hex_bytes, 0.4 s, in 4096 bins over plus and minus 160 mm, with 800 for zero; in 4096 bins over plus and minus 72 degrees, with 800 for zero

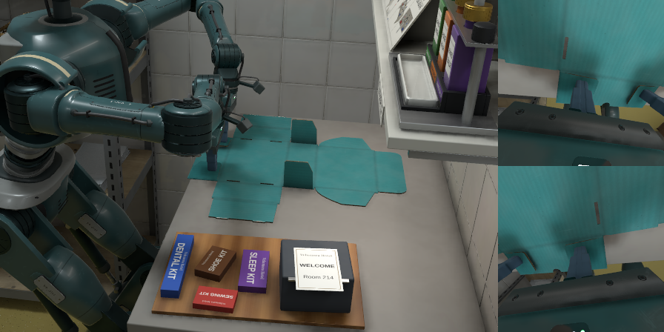R -69 734 1360, 3 99 16, -14 16 -98, 0. L -49 735 1512, -3 99 -17, -12 -17 -98, 0. Base. Camera 1555, 1 48 88, 100 -2 0

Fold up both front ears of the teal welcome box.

8C272953B82781B641C827EA81D56C8247DD9A4A2E800800800
